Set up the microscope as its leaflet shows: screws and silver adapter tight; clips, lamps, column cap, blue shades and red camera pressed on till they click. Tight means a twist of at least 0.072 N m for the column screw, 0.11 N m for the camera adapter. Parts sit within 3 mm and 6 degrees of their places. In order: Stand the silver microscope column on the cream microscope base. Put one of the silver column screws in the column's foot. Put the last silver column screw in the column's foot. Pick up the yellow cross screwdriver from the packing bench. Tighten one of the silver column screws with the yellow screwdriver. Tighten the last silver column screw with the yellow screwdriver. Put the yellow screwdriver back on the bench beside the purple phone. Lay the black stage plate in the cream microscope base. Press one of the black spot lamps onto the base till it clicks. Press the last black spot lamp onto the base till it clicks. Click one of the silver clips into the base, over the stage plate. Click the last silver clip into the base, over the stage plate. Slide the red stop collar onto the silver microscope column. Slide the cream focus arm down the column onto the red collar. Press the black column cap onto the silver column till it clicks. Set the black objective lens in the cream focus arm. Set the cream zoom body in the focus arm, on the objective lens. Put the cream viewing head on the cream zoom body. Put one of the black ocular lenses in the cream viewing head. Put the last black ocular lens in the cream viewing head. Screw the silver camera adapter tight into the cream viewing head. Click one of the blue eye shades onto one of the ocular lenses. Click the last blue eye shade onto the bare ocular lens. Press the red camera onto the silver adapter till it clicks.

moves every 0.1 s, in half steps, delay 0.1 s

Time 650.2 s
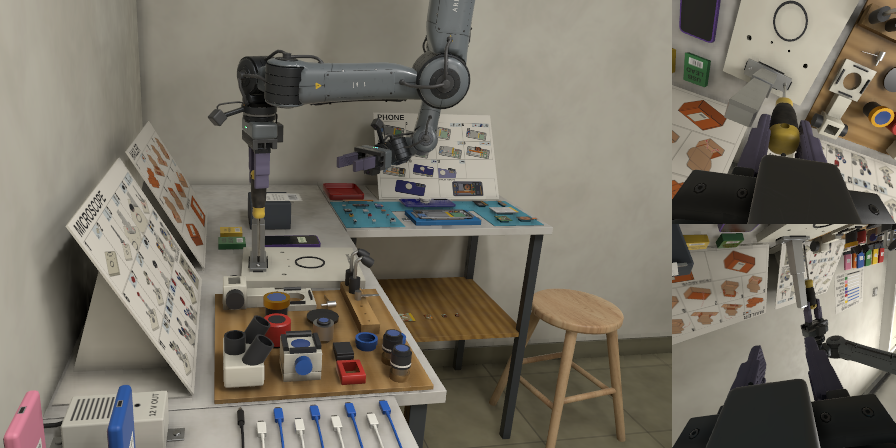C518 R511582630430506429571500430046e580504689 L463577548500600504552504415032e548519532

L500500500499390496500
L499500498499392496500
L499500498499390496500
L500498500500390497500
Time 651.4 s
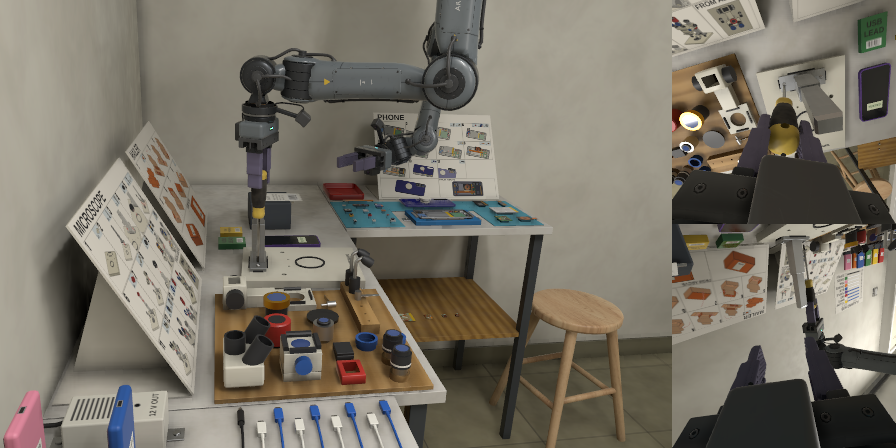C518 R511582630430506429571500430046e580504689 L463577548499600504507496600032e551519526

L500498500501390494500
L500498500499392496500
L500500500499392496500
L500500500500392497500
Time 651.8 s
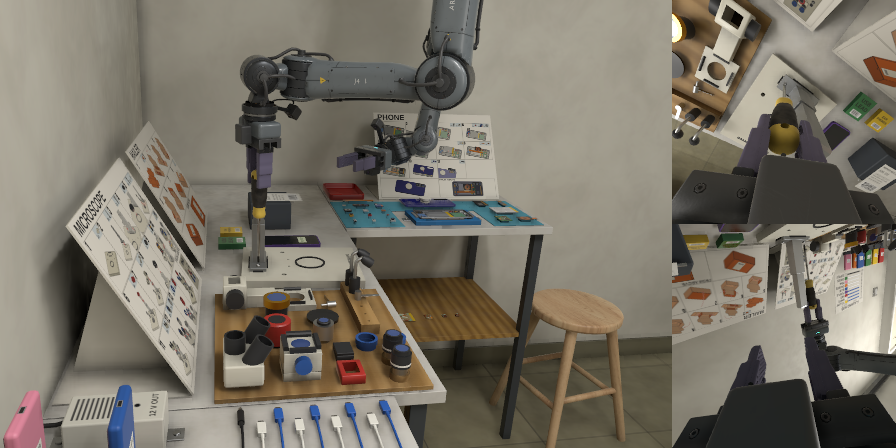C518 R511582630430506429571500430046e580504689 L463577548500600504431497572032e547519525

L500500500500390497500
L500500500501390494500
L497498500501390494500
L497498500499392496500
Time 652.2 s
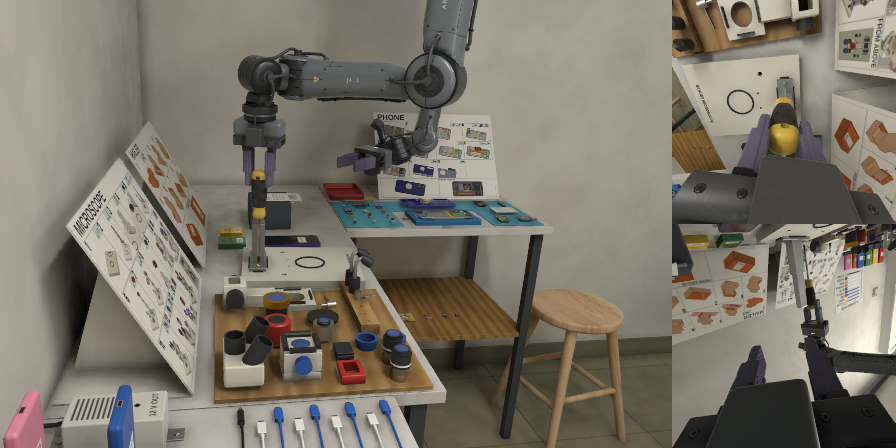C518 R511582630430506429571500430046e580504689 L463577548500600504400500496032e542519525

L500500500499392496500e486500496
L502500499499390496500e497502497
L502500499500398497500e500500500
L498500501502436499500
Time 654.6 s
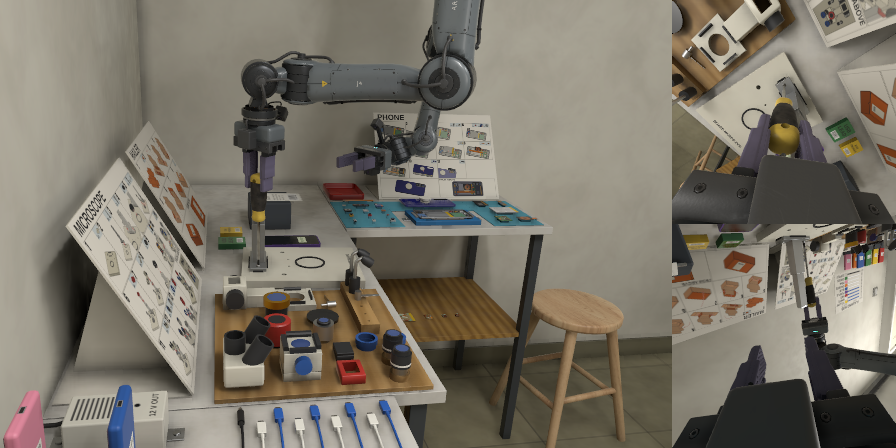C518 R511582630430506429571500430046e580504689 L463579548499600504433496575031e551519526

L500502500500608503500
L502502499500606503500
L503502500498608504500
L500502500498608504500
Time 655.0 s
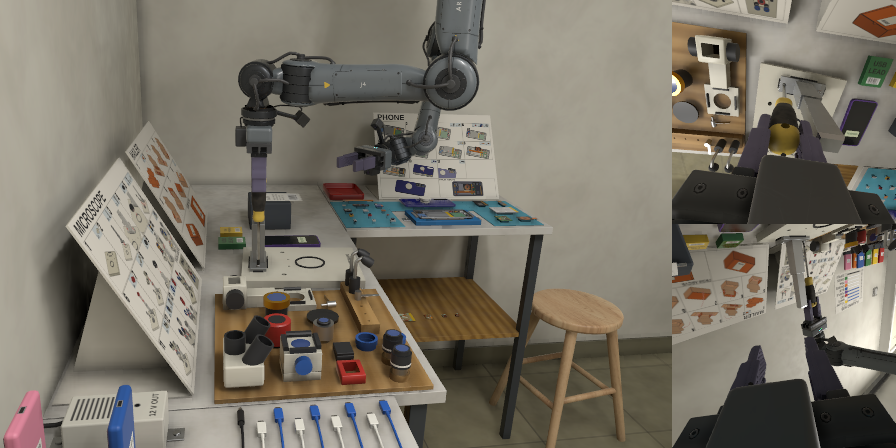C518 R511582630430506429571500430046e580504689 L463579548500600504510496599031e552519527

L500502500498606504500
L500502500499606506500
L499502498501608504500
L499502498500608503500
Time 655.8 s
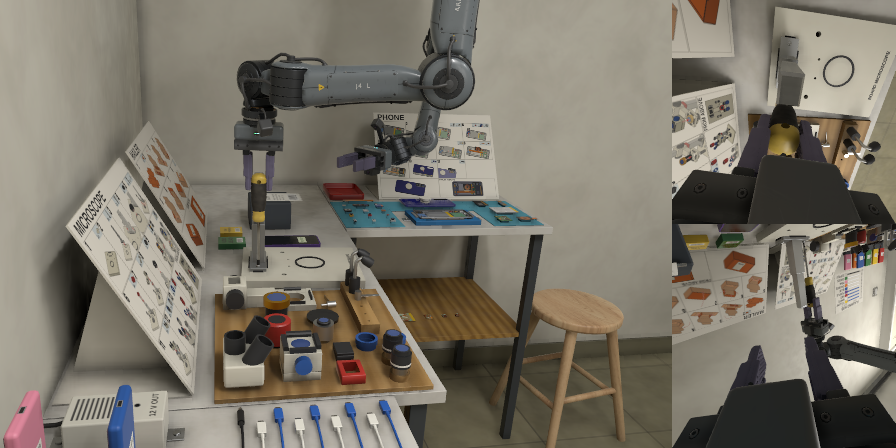C518 R511582630430506429571500430046e580504689 L463579548500600504599501483031e548519530

L500502500501608504500
L500502500501608504500
L498502501499606506500
L498502501499606506500
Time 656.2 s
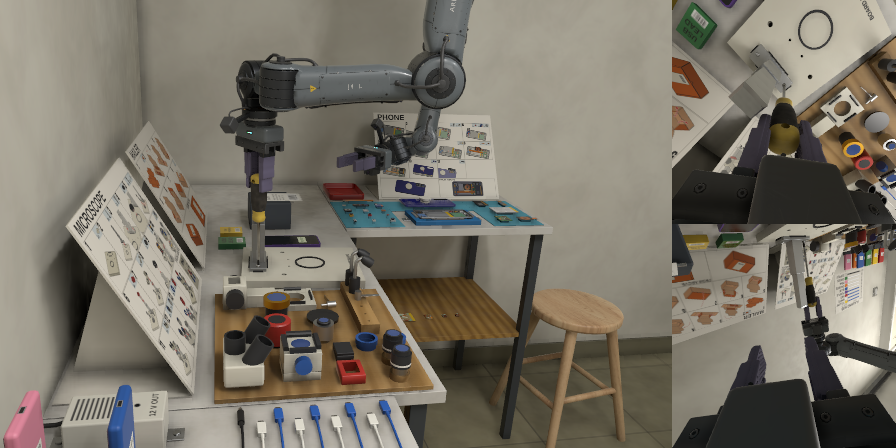C518 R511582630430506429571500430046e580504689 L463579548499600504554503416031e543519531

L500502500500608503500e487500500
L500502500500600503500e498500501
L500502500501562502500
hold
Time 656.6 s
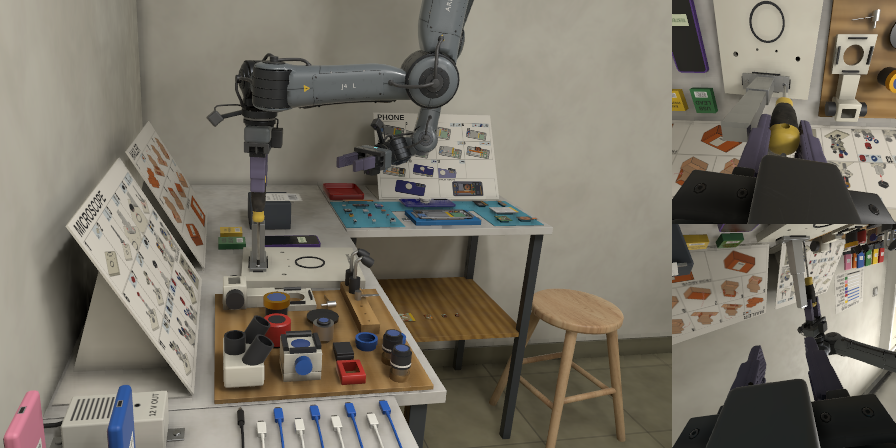C518 R511582630430506429571500430046e580504689 L463579548499600504490504401031e541519531

L501502502500502500500
L501502502
hold
hold
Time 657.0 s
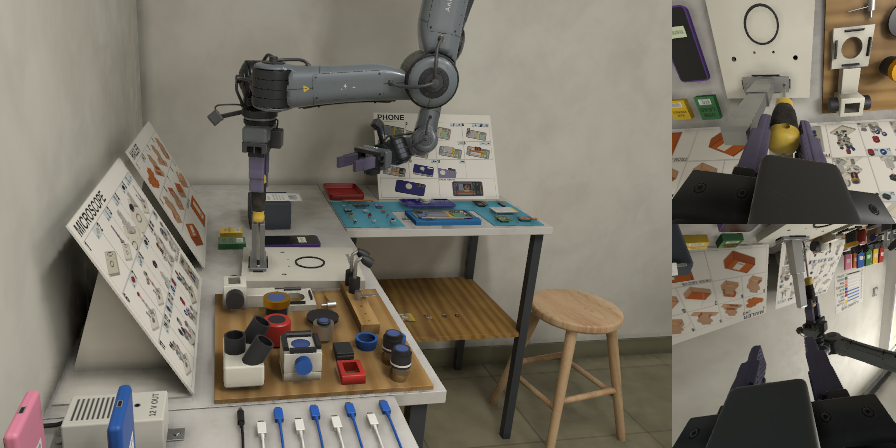C518 R511582630430506429571500430046e580504689 L463579548499600504488504401031e541519531

L500494500e509500508
L500486500500492500500e515498519
L500488500500456497500e520500512
L498494501500418497500e522500495
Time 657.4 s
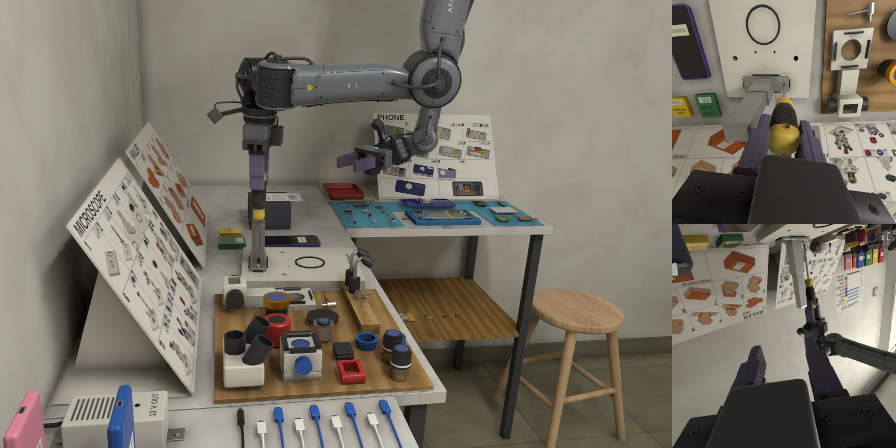C518 R511582630430506429571500430046e580504689 L463577548500600504502504400031e544519534

L500498500500400497500
L500500500500396497500
L500500500499396496500
L500500500499398496500
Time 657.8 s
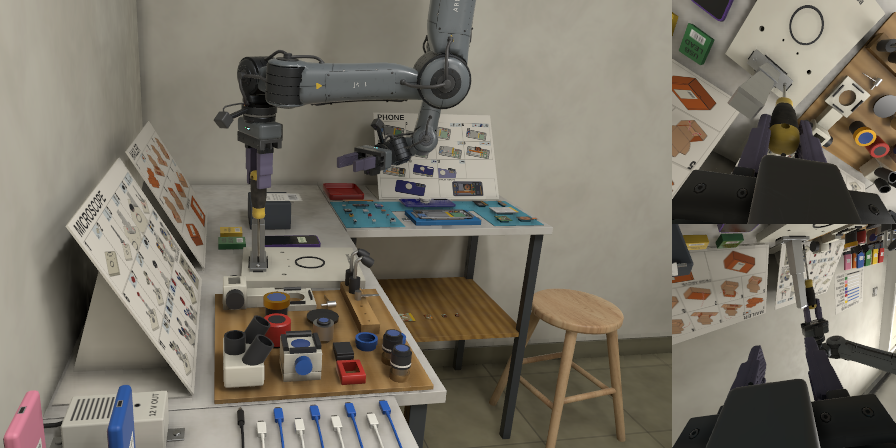C518 R511582630430506429571500430046e580504689 L463577548500600504572503431031e548519531

L499498498500398497500
L500500500500406497500
L500500500499442498500
L500498500500480500500
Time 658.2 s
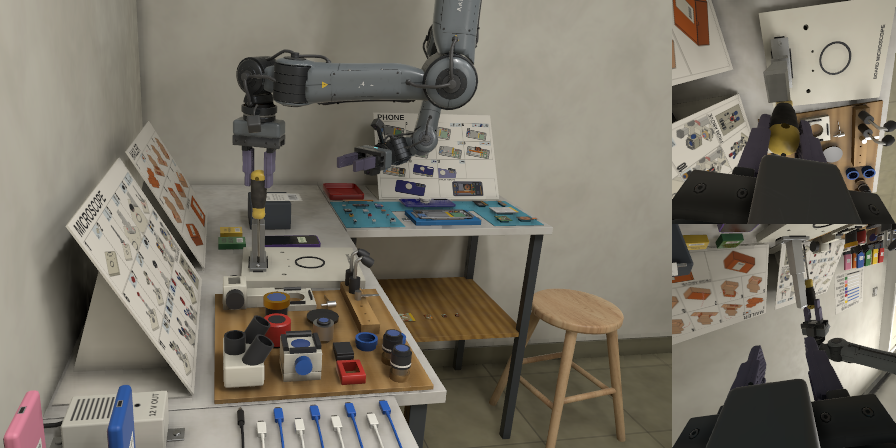C518 R511582630430506429571500430046e580504689 L463577548500600504599501487031e551519529

hold
hold
L500504500
L500508500
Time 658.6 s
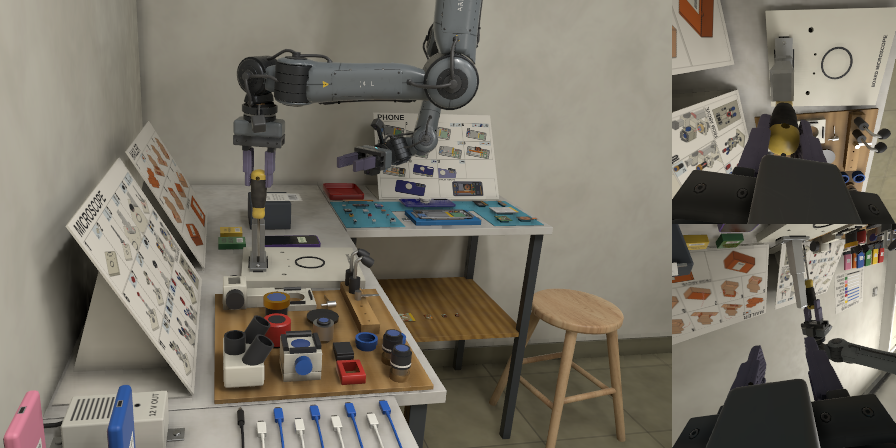C518 R511582630430506429571500430046e580504689 L463577547499600504599501489031e551519530

L498510501
L498510501
L500508500
L500504500500500500500
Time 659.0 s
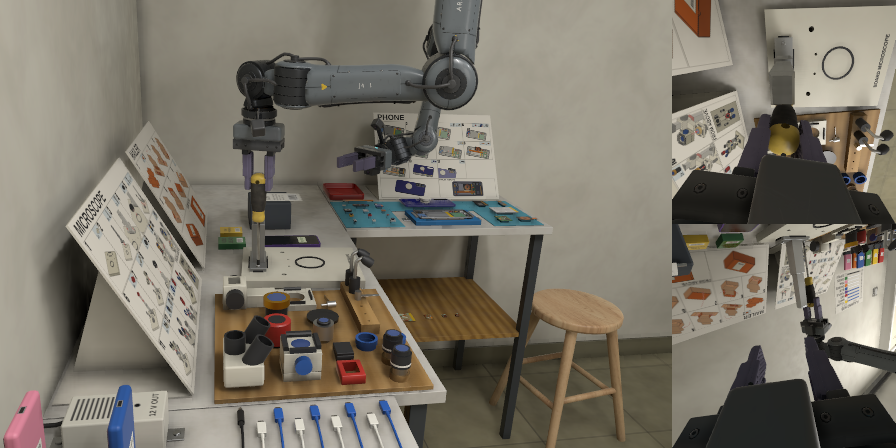C518 R511582630430506429571500430046e580504689 L463579548500600504599501489031e550519529

hold
hold
L500506500500518500500
L501506502501536502500
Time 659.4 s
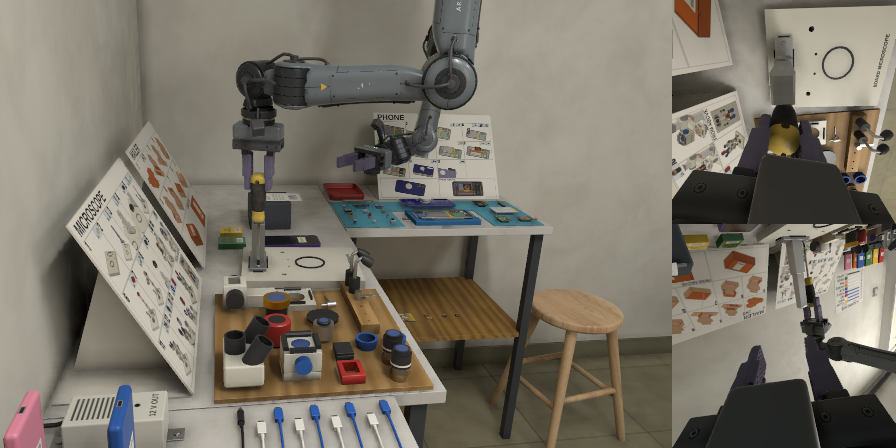C518 R511582630430506429571500430046e580504689 L463579548500600504599500483031e550519529

L503506500500542503500
L503506500500544503500
L502506499501546502500
L500506500501546502500
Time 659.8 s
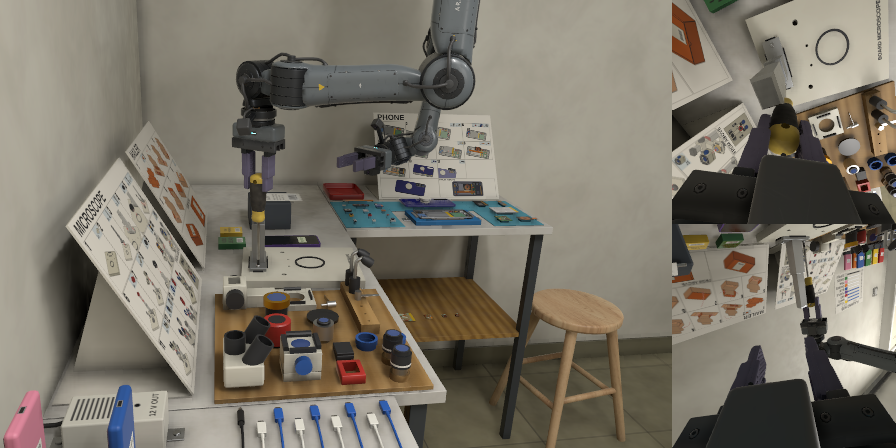C518 R511582630430506429571500430046e580504689 L462579548500600504588502453031e549519530

L503506500500544503500
L503506500500544503500
L503506500501546502500
L503506500501544502500
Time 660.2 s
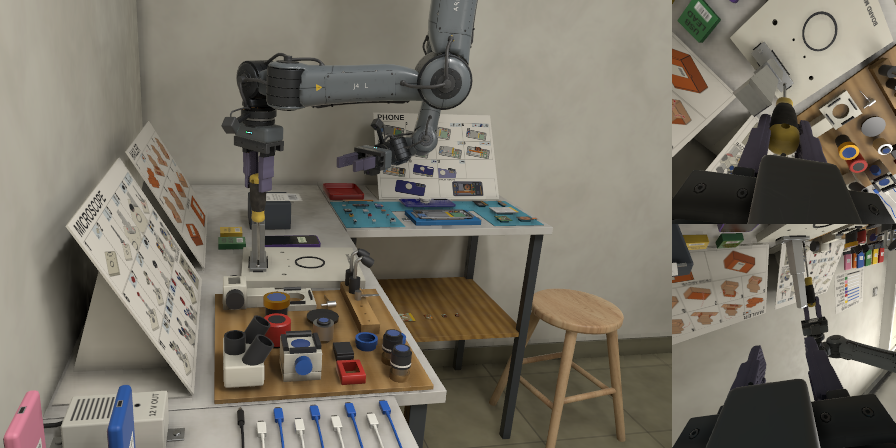C518 R511582630430506429571500430046e580504689 L462579548500600504569503428031e547519530

L503506500498534501500
L503506500500524500500
L503506500500518500500
L501500502500494500500
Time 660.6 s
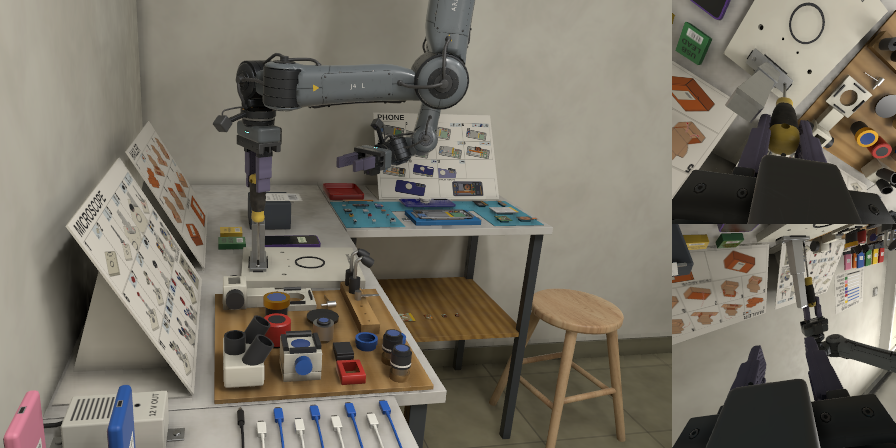C518 R511582630430506429571500430046e580504689 L462579548500600504555503416031e546519530

hold
hold
hold
L500500500
L500498500500496500500
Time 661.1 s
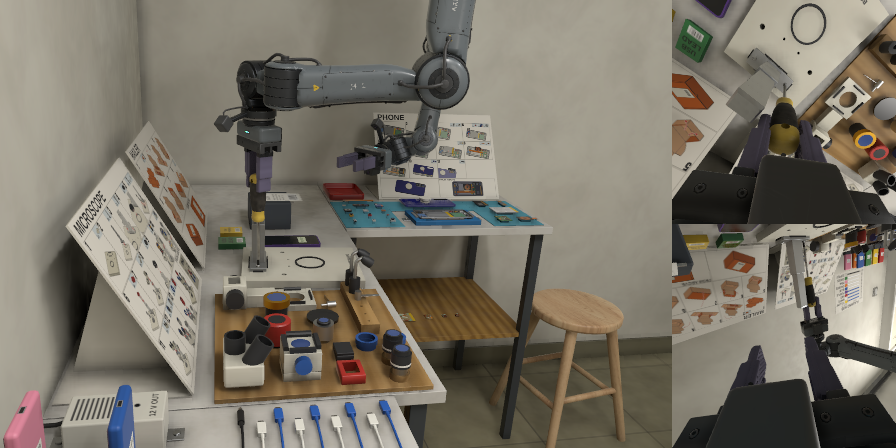C518 R511582630430506429571500430046e580504689 L463579548500600503559503419031e546519530

L500490500500490500500
L502484499500490500500
L502482499
L508482501499488498500
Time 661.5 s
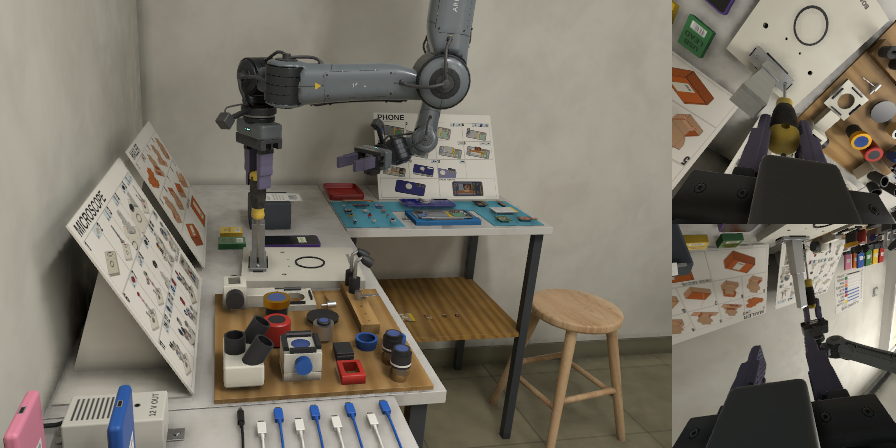C518 R511582630430506429571500430046e580504689 L463577548500600504563503423031e548519532

L527486504499470498500
L549492509499448498500
L562492516500424497500
L561492528500408497500
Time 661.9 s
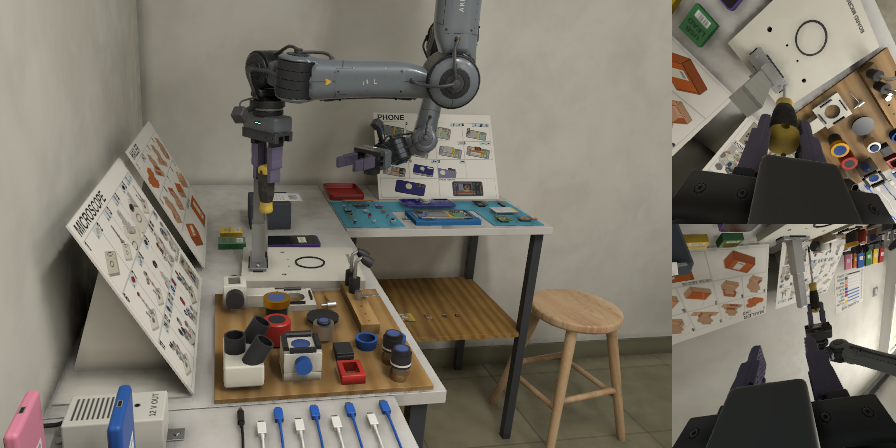C518 R511582630430506429571500430046e580504689 L470574549500600503583502445031e558518532

L551492546497404497500
L541494562497402497500
L533494576500402497500
L531494583500402497500
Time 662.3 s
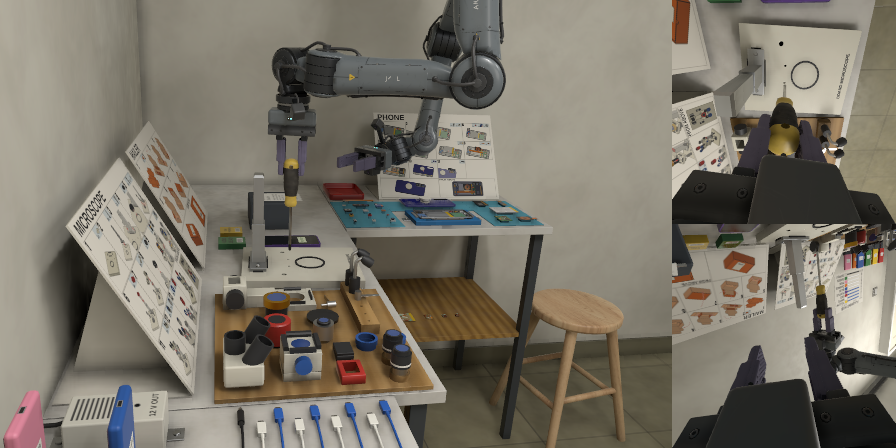C518 R511582630430506429571500430046e580504689 L481572560500600502599500515031e563518523

L530494584500402497500
L528494585500402497500
L529494587500402497500
L528494588499404498500
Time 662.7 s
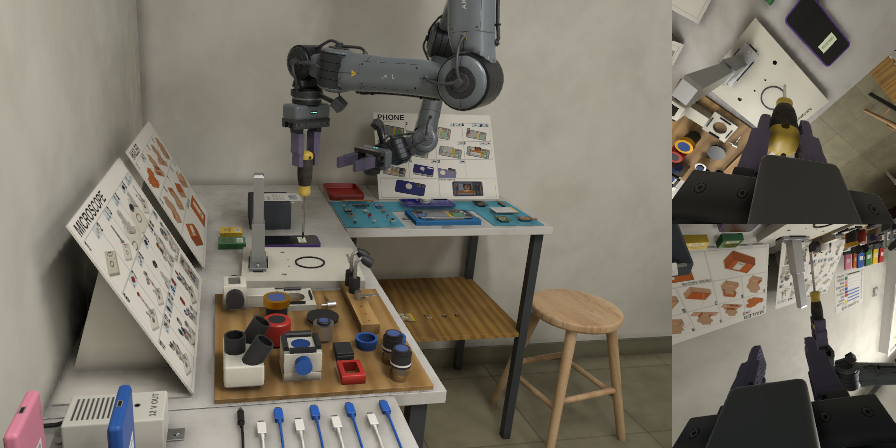C518 R511582630430506429571500430046e580504689 L487571579501600502562498578031e555519520

L528494588499404498500
L529494587500402500500
L529494587500402500500
L528494583500402497500
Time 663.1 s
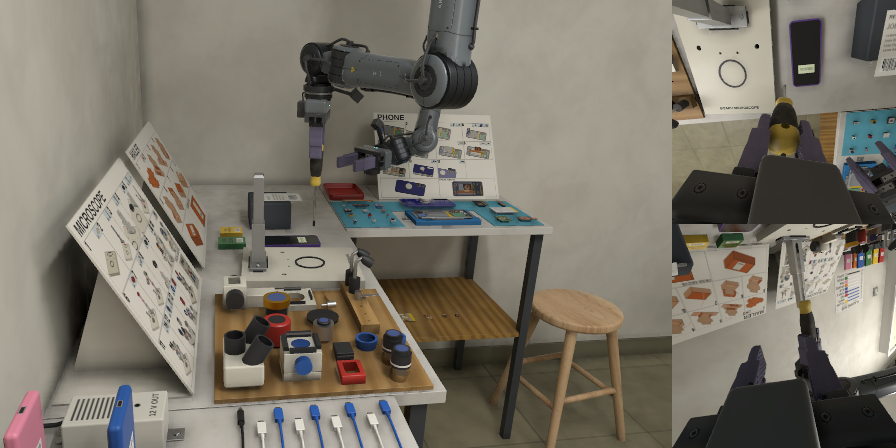C518 R511582630430506429571500430046e580504689 L493570599500600501493499600031e543519526

L526494579500402497500
L524494571500412500500
L519494555500432500500
L512496537500456500500
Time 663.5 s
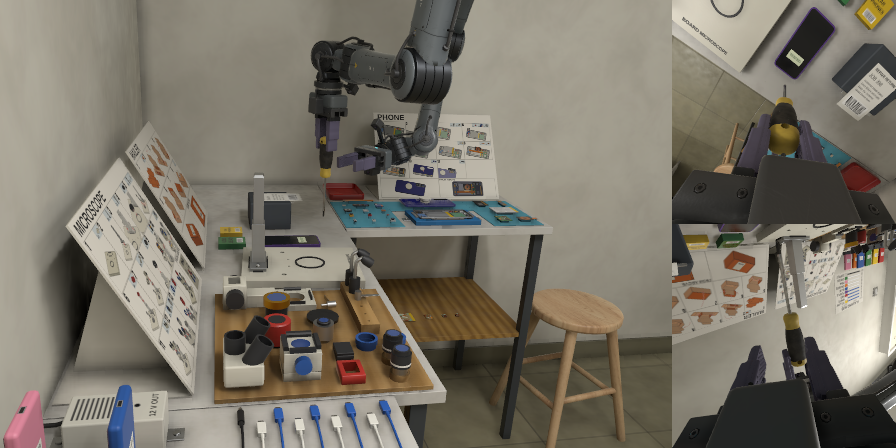C518 R511582630430506429571500430046e580504689 L499569615500600501431500573031e537518537

L505500516500480500500
L501500504
hold
hold
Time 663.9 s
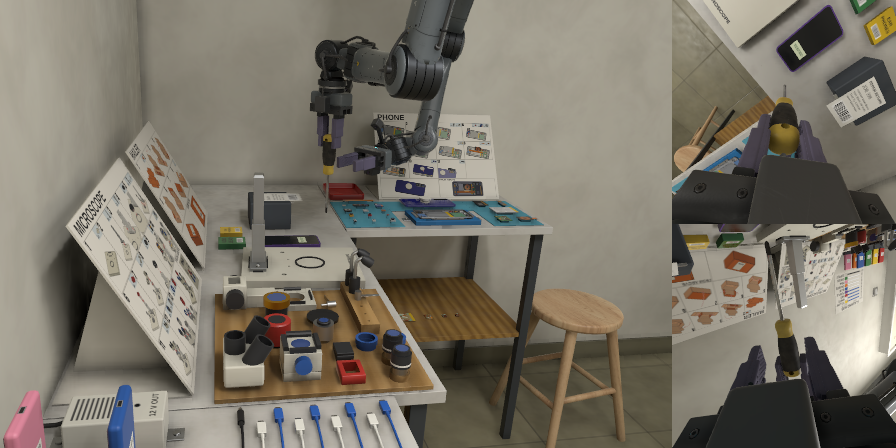C518 R511582630430506429571500430046e580504689 L500569618500600501422500562031e536517539

R483502483500502500500
R464504465
R455504454501502502500
R453504455501502502500
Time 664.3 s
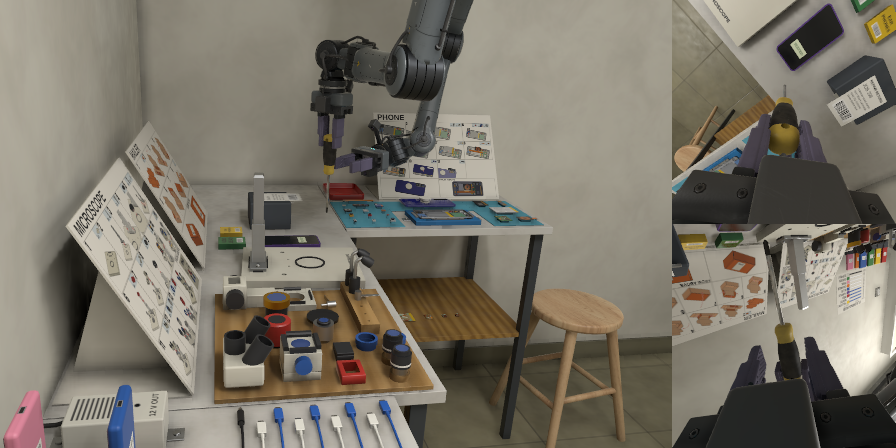C518 R508583627430506429571500429046e578505687 L500569619500600501422500562031e536517539

R460504460
R465502467
R480500482
R493500495
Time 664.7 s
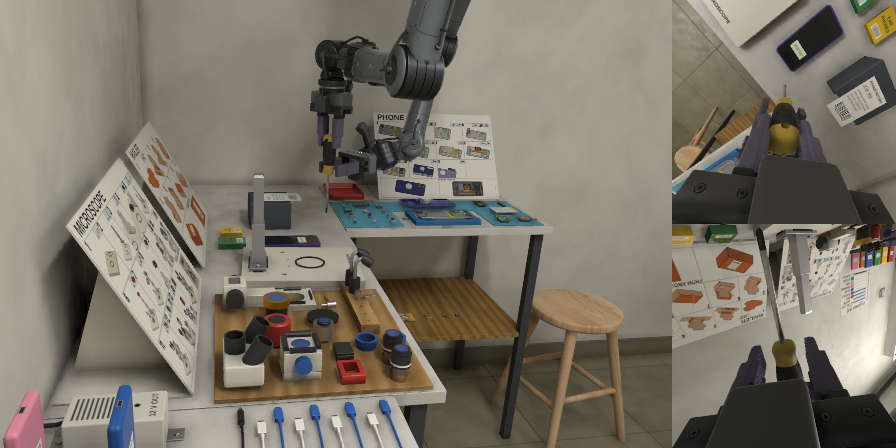C518 R498583617429505430570501429046e572508681 L500569618500600501422500562031e536517539

hold
R500500500500500500460
R500500500500500500460
R500500500500500500460
hold
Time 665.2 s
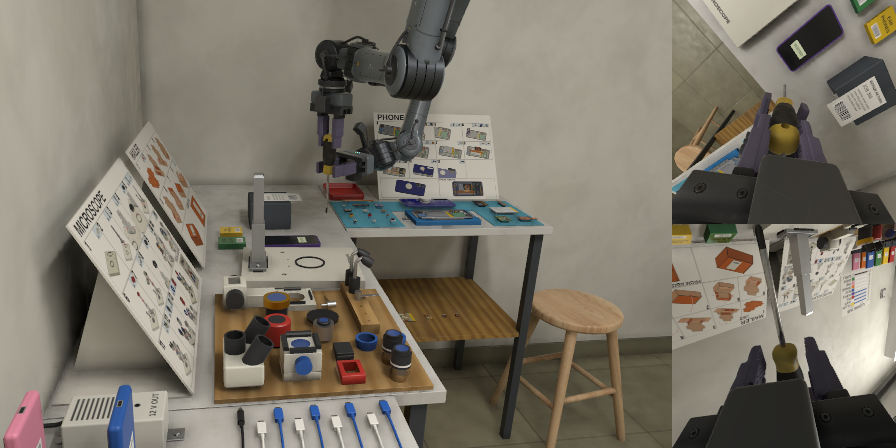C518 R498583617429505430570501429046e572508681 L500569618500600501422500562031e536517539

hold
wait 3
R500500500500500500460
R500500500500500500472
hold
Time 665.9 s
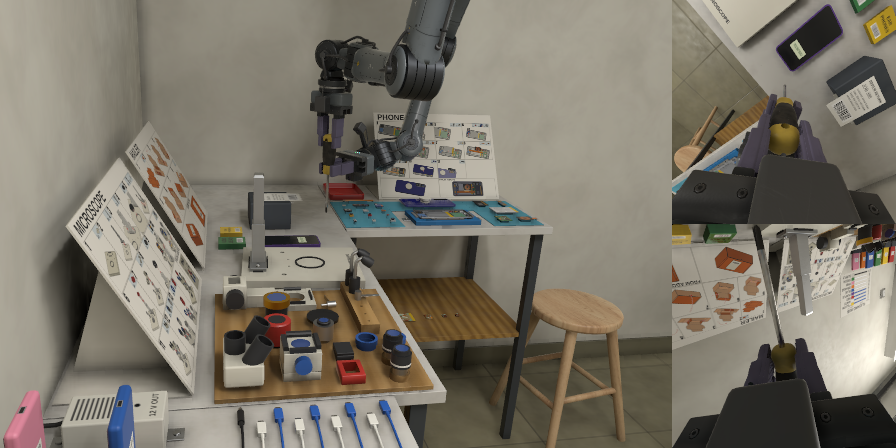C518 R498583617429505430570501429026e572508680 L500569618500600501422500562031e536517539

hold
L502500499499500498515
hold
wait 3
L497498500500500500500
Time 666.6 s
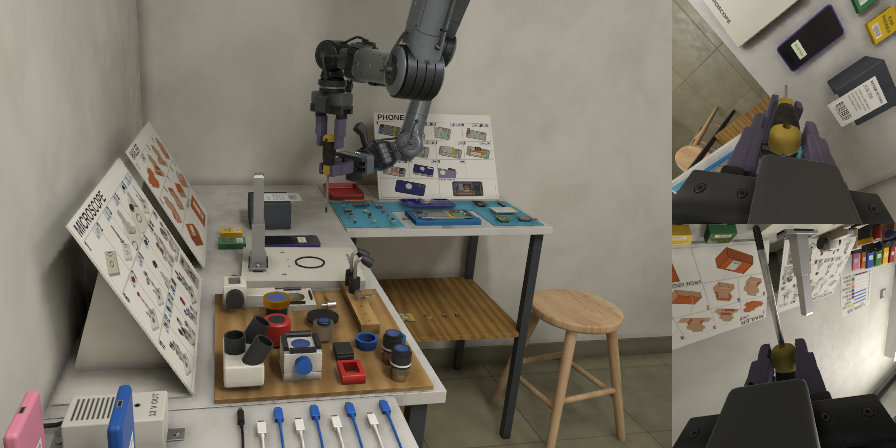C518 R498583617429506430570501429026e572508681 L500569618501600501422500562046e536517539

L497486500
L500462500
L500446500
L497444500
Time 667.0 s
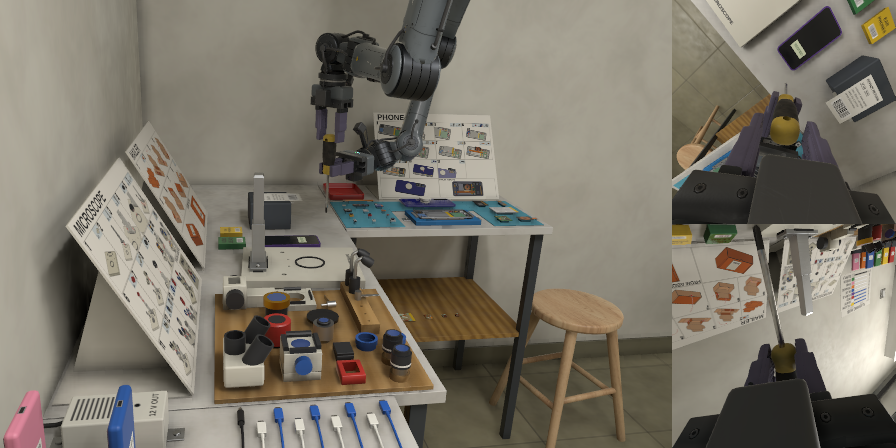C518 R498583617429505430570501429026e572508680 L500562618500600501422500562046e532517538

L500458500
L500480500
hold
hold
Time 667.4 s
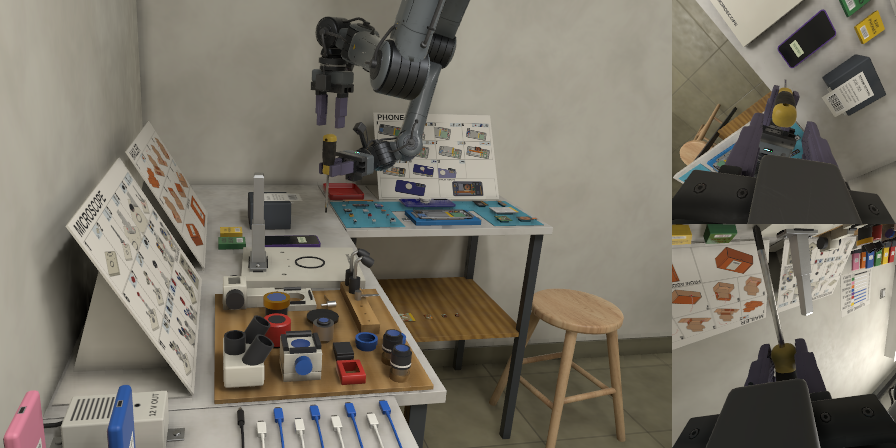C518 R498583617429505430570501429026e572508680 L500556618500600501422500562046e529516537

hold
R499506506497510490500
R498516510494520479500
R499524514489530470500
R497528515487538465500
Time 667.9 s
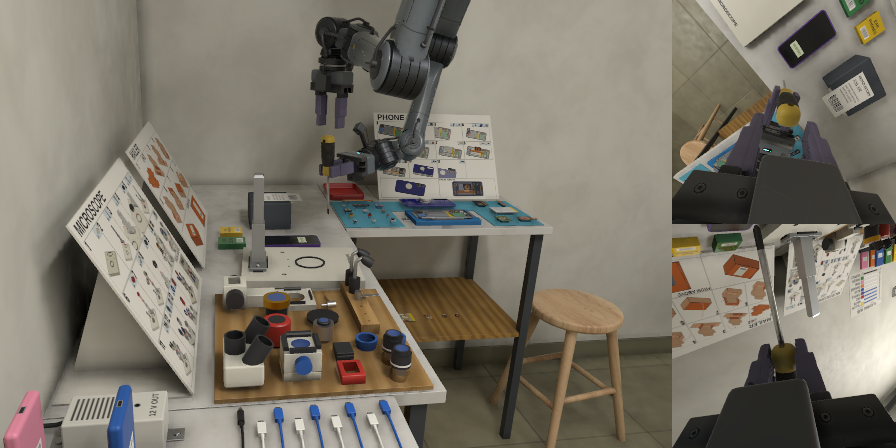C518 R498586618423511437562491422026e575508682 L500556618501600501422500562046e529516537

R498532517486540460500
R500532518487540459500
R500532518487540459500
R501534517486540460500
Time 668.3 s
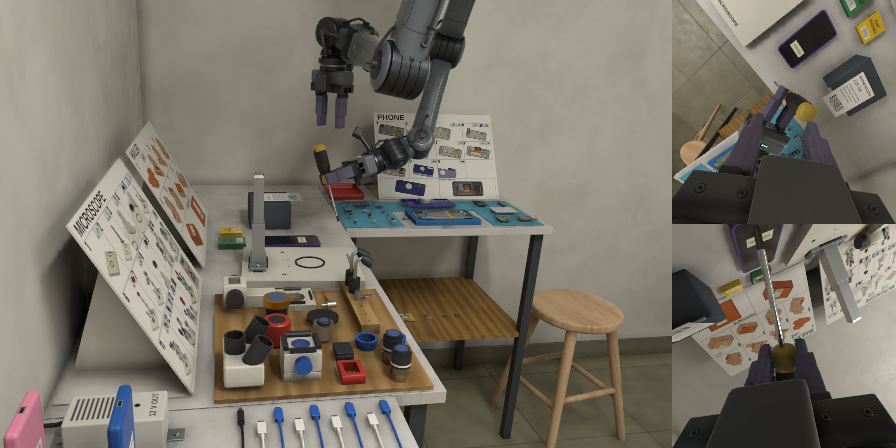C518 R497593622414531460530468410026e581508683 L500556618501600501422500562046e529516537

R503534516486540460500
R504532517487540459500
R504532517487540459500
R505532516487540459500e499502496
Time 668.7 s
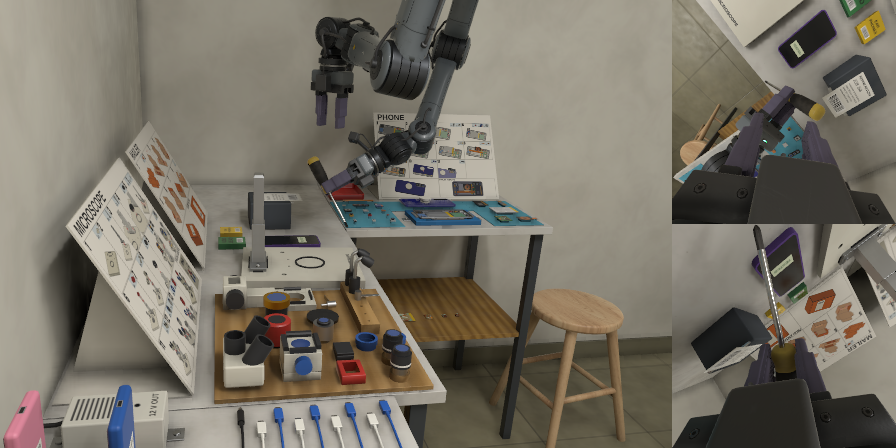C518 R498600626418554482490456411026e584509682 L500556618501600501422500562046e529516537

R507532515487540459500e495504494
R507532515486542460500
R509532514484540459500
R510530512486540457500
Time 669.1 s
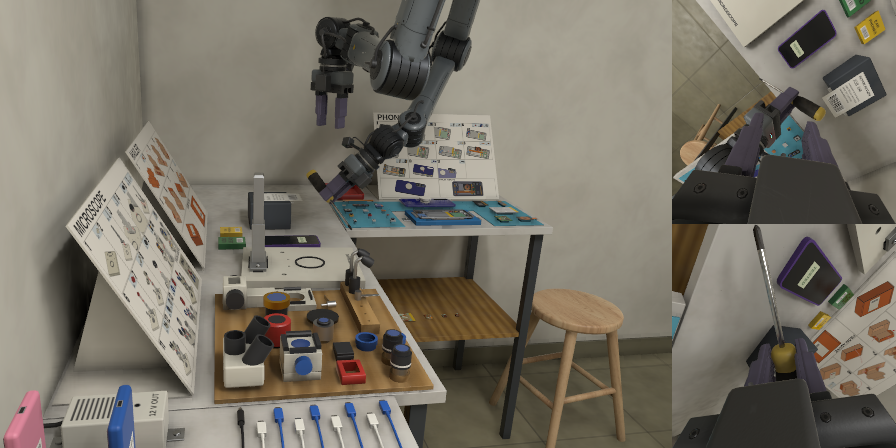C518 R499608629435576498450456425026e583510680 L500556618500600501422500562046e529516537

R510530512487540459500
R510530510487540459500
R512530511487540459500
R510528510486540460500
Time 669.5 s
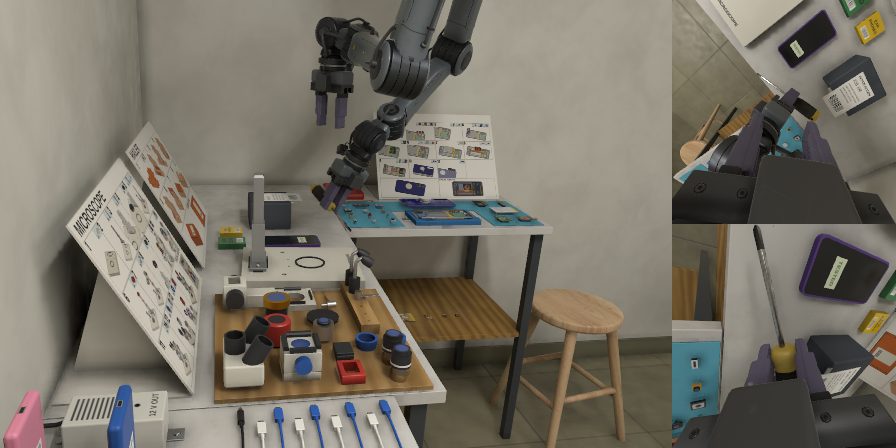C518 R501614632463593505419471450026e582513672 L500556618501600501422500562046e529516537

R510526510486538460500
R511524507487536462500
R509518505490530469500
R507514502492522478500
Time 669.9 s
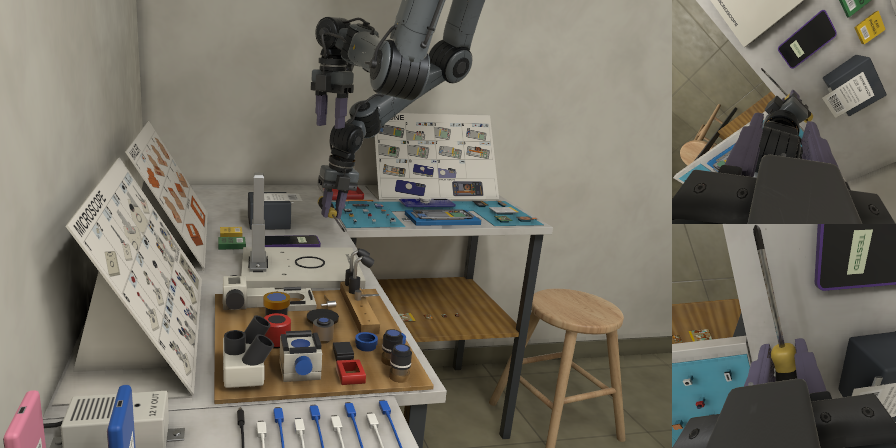C518 R504620634492600502403493477026e576516660 L500556618500600501422500562046e529516537

R504516502496510488500
R500520500
R499522498500500500500
R500522500
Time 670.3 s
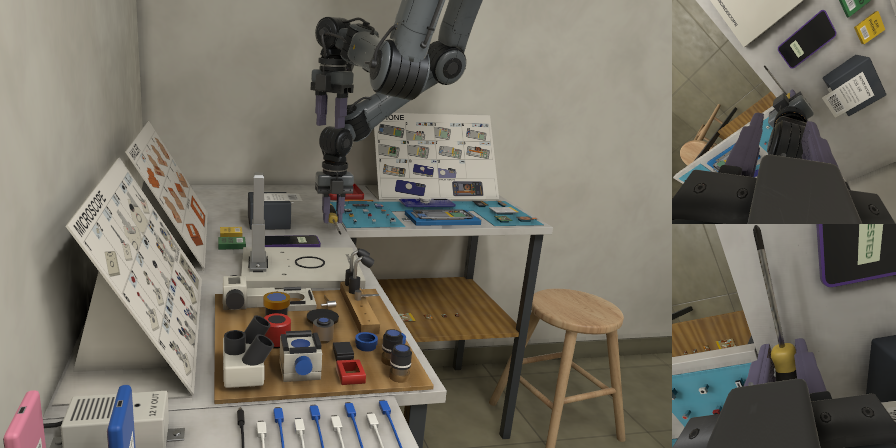C518 R504624634500600500401500484026e572516656 L500556618500600501422500562046e529516537

R498520501
R498518501
R500510500
hold
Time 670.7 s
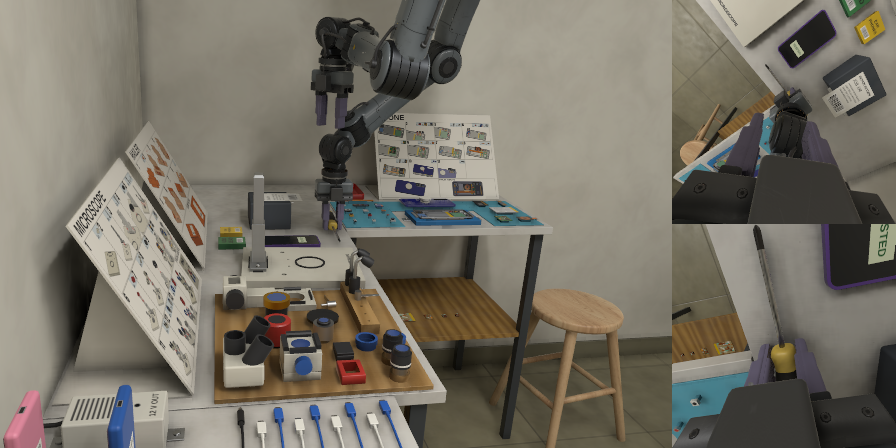C518 R504629634500600500401500484026e569516655 L500556618500600501422500562046e529516537

R501500502
hold
R500500500500500500520
hold
